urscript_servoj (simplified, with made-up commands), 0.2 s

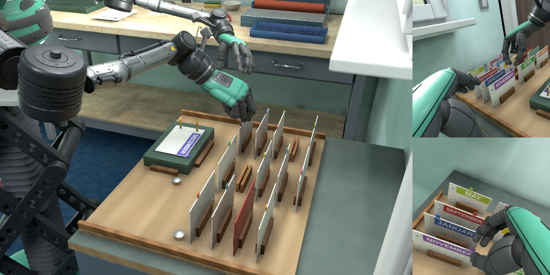R joints 70 43 -83 102 29 -70 103, 572 -120 128, 21 25 -95, 88 -47 7, 14, tips 15 32 124, 24 61 126, 7 62 126, -10 41 66, -21 39 60. L joints 62 39 -67 57 141 -60 -64, 573 129 137, -14 -61 -78, -55 71 -45, 96, tips 15 12 123, 21 -106 124, 4 -106 125, -13 -107 122, -28 -104 102. Torso joints 324. Base. Camera 446 -974 580, 5 86 -52, 100 -6 0
right: servoj([1.2243, 0.7499, -1.4520, 1.7866, 0.5024, -1.2154, 1.7956])
right: rq_move(217)
right: set_thumb([0.015, 0.032, 0.124])
right: set_index([0.024, 0.061, 0.126])
right: set_middle([0.007, 0.062, 0.126])
right: set_ring([-0.010, 0.041, 0.066])
right: set_little([-0.021, 0.039, 0.060])
left: servoj([1.0803, 0.6790, -1.1739, 0.9917, 2.4664, -1.0402, -1.1084])
left: rq_move(0)
left: set_thumb([0.015, 0.012, 0.123])
left: set_index([0.021, -0.106, 0.124])
left: set_middle([0.004, -0.106, 0.125])
left: set_ring([-0.013, -0.107, 0.122])
left: set_little([-0.028, -0.104, 0.102])
set_torso([0.324])
set_base([0.000, 0.000, 0.0000])

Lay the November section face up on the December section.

right: servoj([1.1851, 0.7467, -1.4782, 1.7797, 0.3591, -1.1671, 1.8507])
right: rq_move(216)
right: set_index([0.024, 0.061, 0.125])
right: set_middle([0.007, 0.062, 0.125])
right: set_ring([-0.010, 0.041, 0.065])
